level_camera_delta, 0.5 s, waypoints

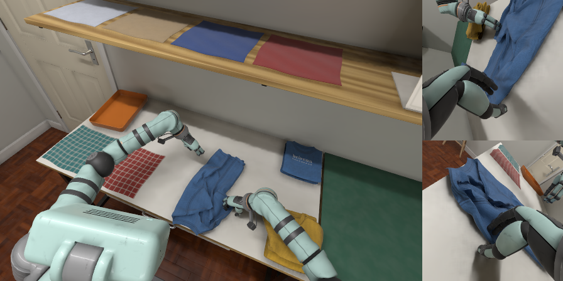R 124 825 374, 0 100 0, -82 0 57, 32, tips 13 17 105, 18 61 106, 4 62 105. L -37 743 613, 13 94 32, -85 -6 52, 30, tips 13 -18 104, 17 -61 105, 4 -61 105. Base. Camera 1641, 4 74 67, 100 -5 0

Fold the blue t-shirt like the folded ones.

R497502502500500500487t500506500i500493500m500494500 L500500500500500500501t500500500i500500500m500499500
